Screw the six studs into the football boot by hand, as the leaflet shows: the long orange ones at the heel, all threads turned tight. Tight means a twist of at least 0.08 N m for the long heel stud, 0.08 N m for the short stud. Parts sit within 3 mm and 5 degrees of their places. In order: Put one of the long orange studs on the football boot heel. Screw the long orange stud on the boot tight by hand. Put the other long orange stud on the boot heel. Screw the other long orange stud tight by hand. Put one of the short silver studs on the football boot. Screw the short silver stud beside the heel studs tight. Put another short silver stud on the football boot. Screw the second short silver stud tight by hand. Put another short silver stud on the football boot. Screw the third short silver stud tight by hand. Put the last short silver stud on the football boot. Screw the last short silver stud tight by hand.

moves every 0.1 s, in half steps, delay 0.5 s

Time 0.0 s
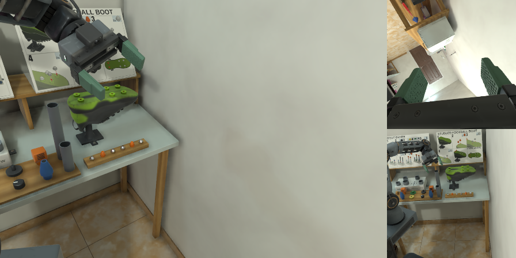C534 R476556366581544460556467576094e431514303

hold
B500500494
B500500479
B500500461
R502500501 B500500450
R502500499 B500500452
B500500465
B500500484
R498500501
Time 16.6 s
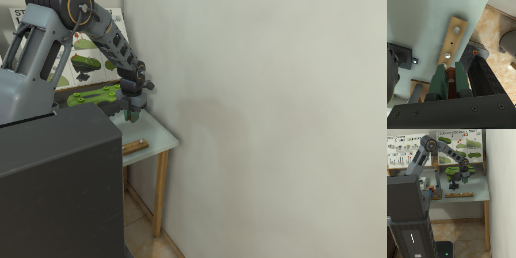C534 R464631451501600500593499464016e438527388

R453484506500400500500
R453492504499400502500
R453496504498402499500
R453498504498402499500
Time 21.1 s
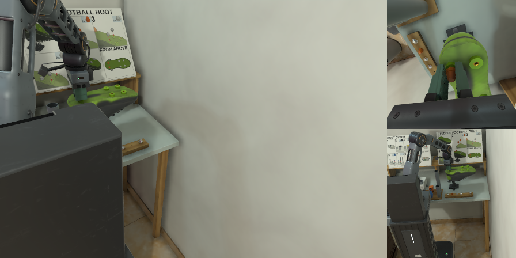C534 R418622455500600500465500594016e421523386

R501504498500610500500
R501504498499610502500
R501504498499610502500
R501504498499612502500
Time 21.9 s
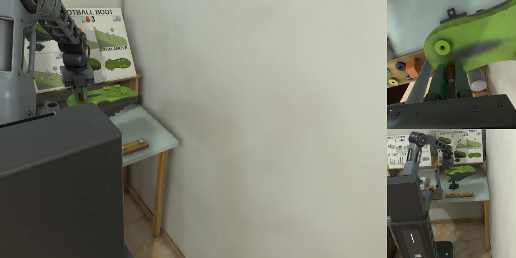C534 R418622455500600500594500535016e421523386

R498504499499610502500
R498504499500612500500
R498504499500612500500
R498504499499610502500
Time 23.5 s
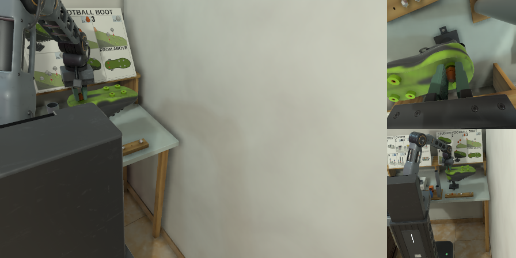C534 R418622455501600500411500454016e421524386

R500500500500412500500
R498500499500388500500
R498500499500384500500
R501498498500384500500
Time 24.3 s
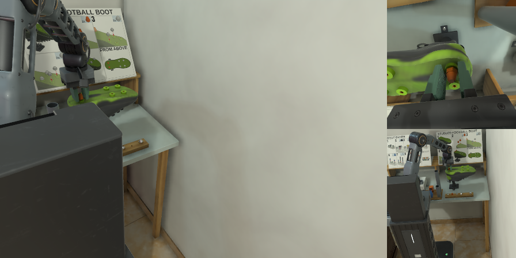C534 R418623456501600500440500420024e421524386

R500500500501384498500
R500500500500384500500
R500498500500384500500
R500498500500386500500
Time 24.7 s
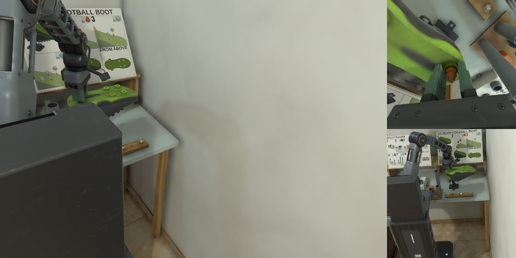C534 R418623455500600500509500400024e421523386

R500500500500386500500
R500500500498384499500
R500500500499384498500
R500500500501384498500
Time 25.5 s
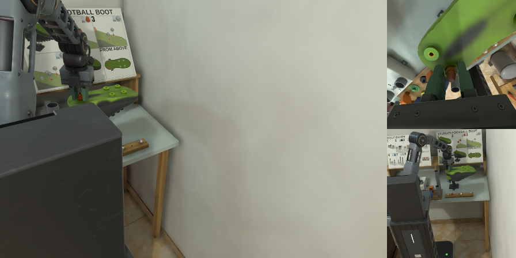C534 R418622455500600499596500528024e421523386

R500500500500384500500
R500500500501384498500
R500500500501388498500
R500500500500406500500
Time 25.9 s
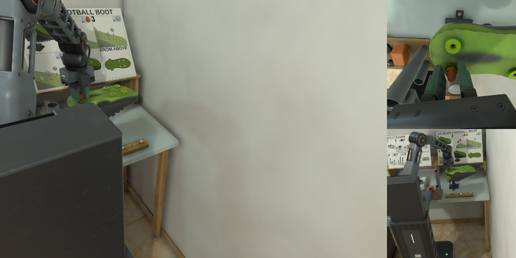C534 R418622455500600500544500590024e421523386

R500500500500428500486
R500500500500460500500
R498500499500484500500
hold
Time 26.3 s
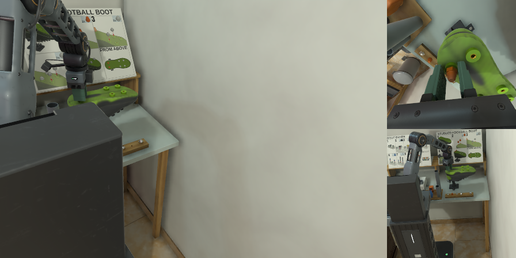C534 R418622455500600500463500593024e421523386

R500500500
hold
hold
hold
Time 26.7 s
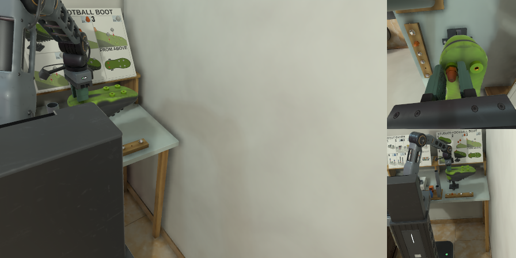C534 R418622455500600500428500569019e421523386

hold
R500500500500546500500
R500500500500592500500
R500500500500614500500
R500500500500616500500
R500500500500616500500
R500500500500616500500
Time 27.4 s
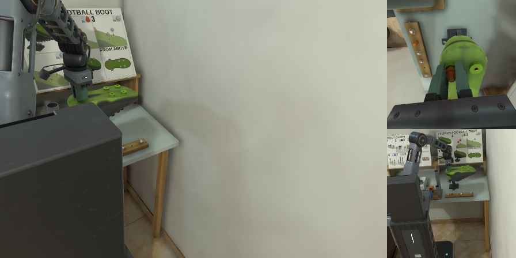C534 R418622455500600500429500570016e421523386

R500500500499616502500
R500500500499616502500
R500500500500616500500
R500502500500616500500
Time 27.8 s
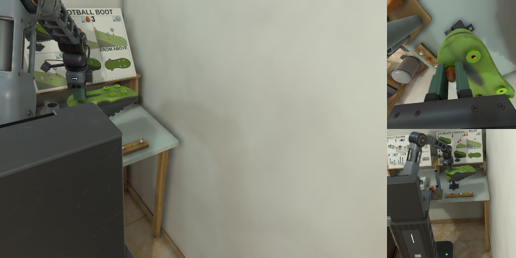C534 R418622455501600500502500600016e421523386

R500502500502616501500
R500502500502616501500
R500502500500616500500
R500502500499616502500
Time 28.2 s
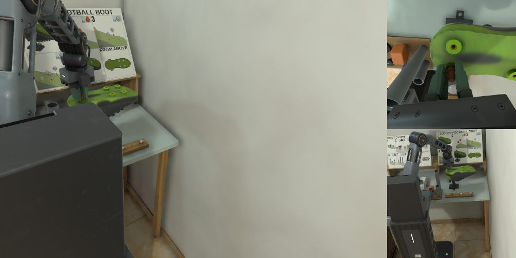C534 R418622455500600499575500566016e421524386

R500502500499616502500
R500502500500616500500
R500502500500616500500
R500502500502616501500
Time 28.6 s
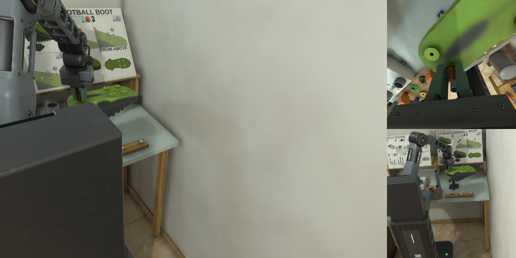C534 R418623455501600500600499499016e421523386

R500502500502616501500
R500502500500616500500
R500502500500616500500
R500502500502616501500
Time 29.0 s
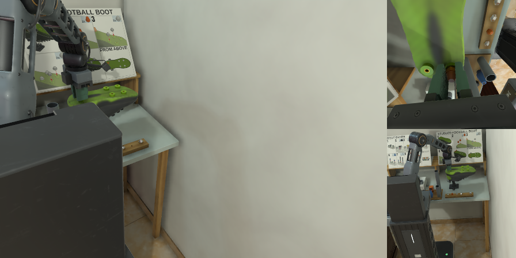C534 R418623455501600499566499425016e421524386

R500502500502616501500
R500502500500614500510
R500502500500596500508
R500502500502572501500
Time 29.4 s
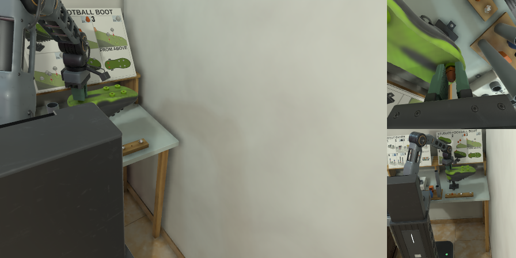C534 R418623455501600499489500401016e421524386

R500500500502540501500
R500500500
R500500500500500500500
R500500500500490500500
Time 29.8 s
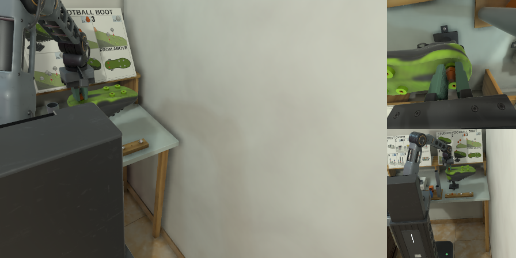C534 R418623455501600499414500448016e421524386

R500500500500452500500
R500500500498410499500
R500500500498388499500
R500500500500384500500
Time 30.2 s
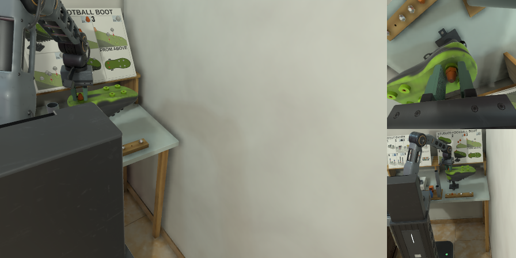C534 R418623455501600500404501471024e421523386

R500498500500384500500
R500498500500384500500
R500500500500384500500
R500500500500386500500
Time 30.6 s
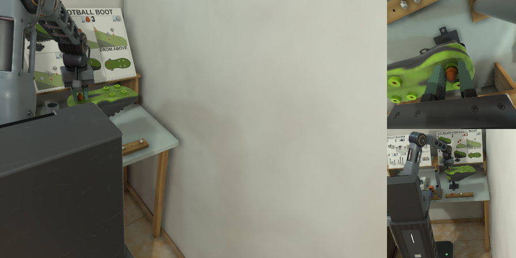C534 R418623455501600499425500434024e421524386

R500500500500386500500
R500500500500384500500
R500500500501384498500
R500500500501384498500
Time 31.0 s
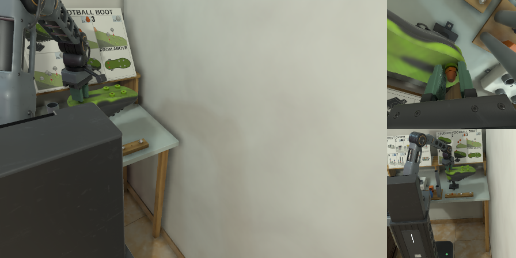C534 R418623455500600500499500400024e421524386

R500500500498384499500
R500500500498384499500
R500500500500386500500
R500500500500386500500
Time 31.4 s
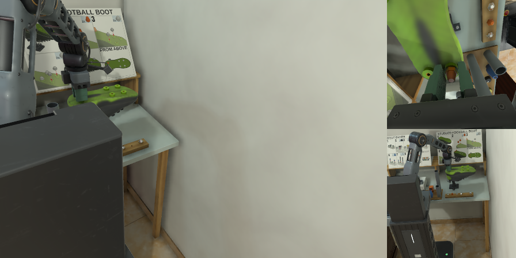C534 R418623455500600500565500424024e421523386

R500500500500384500500
R500500500501384498500
R500500500501384498500
R500500500500384500500
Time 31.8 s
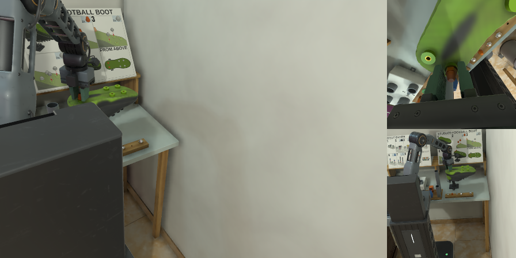C534 R418623455500600499600500508024e421524386

R500500500500384500500
R500500500500386500500
R500500500501386498500
R500500500501388498500
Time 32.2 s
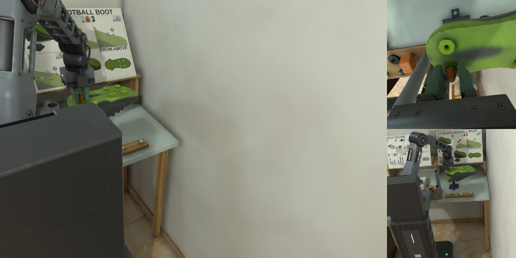C534 R418623455501600500562500579024e421523386

R500500500498404499500
R500500500498428499486
R500500500500460500500
R500500500502484501500
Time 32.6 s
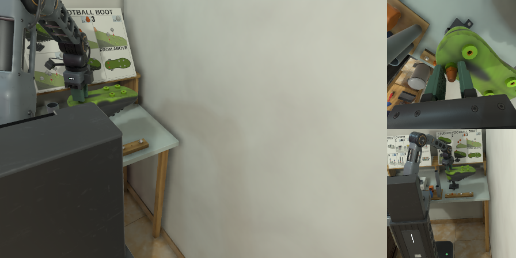C534 R418623455500600500484500599024e421523386

hold
hold
hold
hold
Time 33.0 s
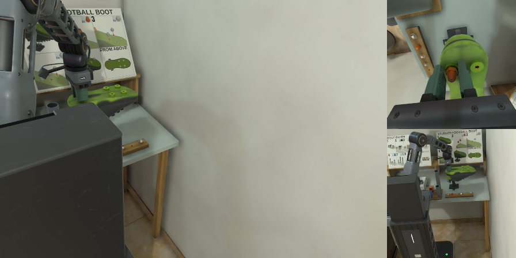C534 R418623455501600499432501573024e421524386

R500500500500546500490
R500500500500594500500
R500500500500614500500
R500500500499616502500
R500500500499616502500
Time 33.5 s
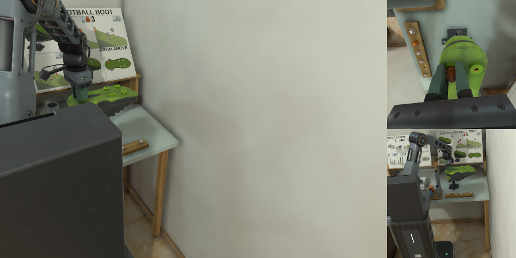C534 R418623455500600500427500568016e421523386

R500500500500616500500
R500500500500616500500
R500500500500616500500
R500500500500616500500
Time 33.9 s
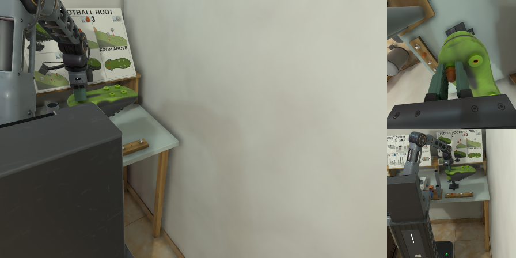C534 R418623455501600500481500598016e421524386

R500500500502616501500
R500502500502616501500
R500502500500616500500
R500502500499616502500
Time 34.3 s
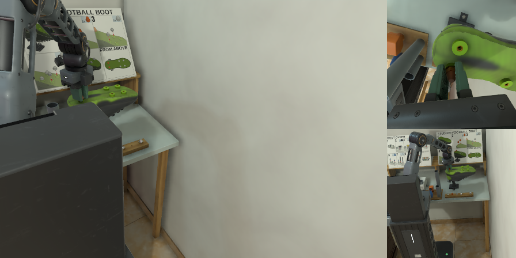C534 R418623455501600499560500580016e421524386

R500502500501616502500
R500502500502616501500
R500502500500616500500
R500502500499616502500
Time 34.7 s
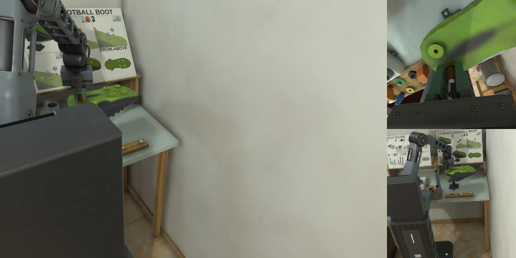C534 R418623455501600500600499509016e421524386

R500502500500616500500
R500502500500616500500
R500502500502616501500
R500502500502616501500
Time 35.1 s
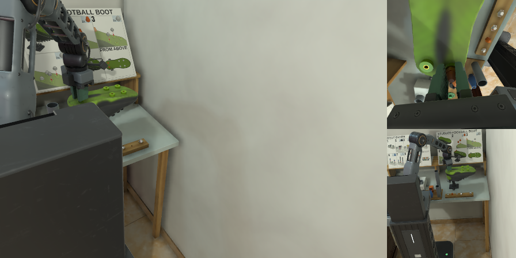C534 R418623455501600500574499432016e421524386

R500502500502616501500
R500502500499616502500
R500502500499612502510
R500502500500596500509
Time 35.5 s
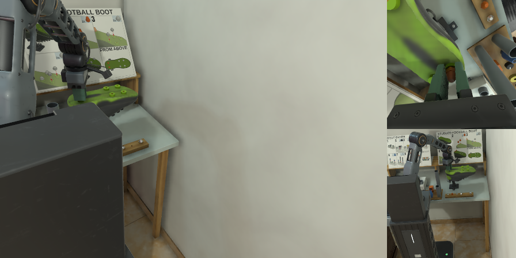C534 R418623455501600499499499400016e421524386

R500502500500572500500
R500502500500540500500
R500500500
hold
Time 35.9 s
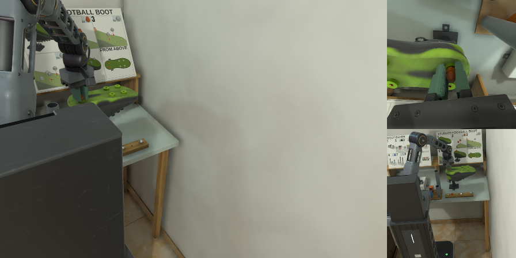C534 R418623455500600499426500433016e421524386

R500498500502490501500
R500500500500452500500
R500500500500410500500
R500500500500388500500
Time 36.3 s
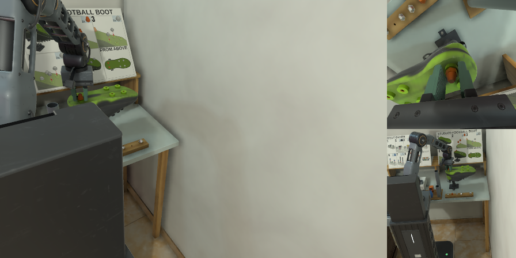C534 R418623455500600499404500470025e421524387

R500500500500384500500
R500500500501384498500
R500500500501384498500
R500498500500384500500
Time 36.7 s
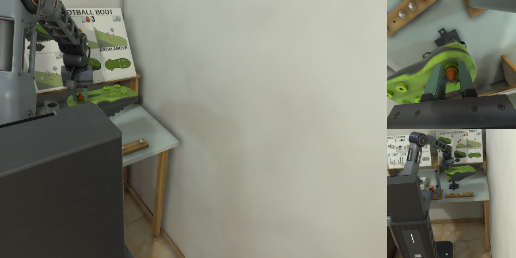C534 R418623455500600499413500451025e421524386

R500498500498386499500
R500500500498386499500
R500500500500384500500
R500500500500384500500
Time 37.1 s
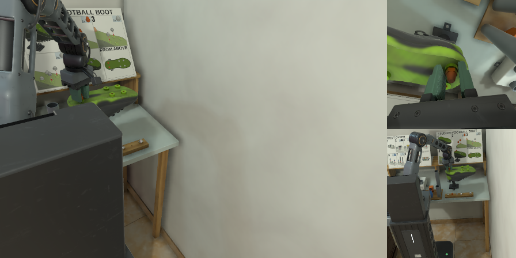C534 R418623455501600500478500402025e421524386

R500500500500384500500
R500500500500384500500
R500500500500384500500
R500500500501386498500
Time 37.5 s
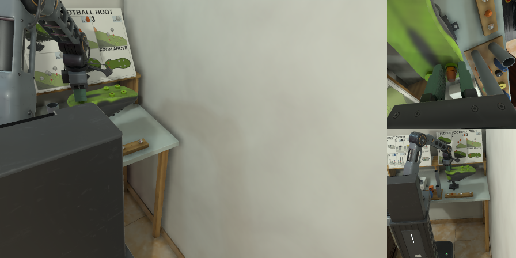C534 R418623455500600499557499418025e421524386

R500500500501386498500
R500500500500384500500
R500500500498384499500
R500500500499384498500
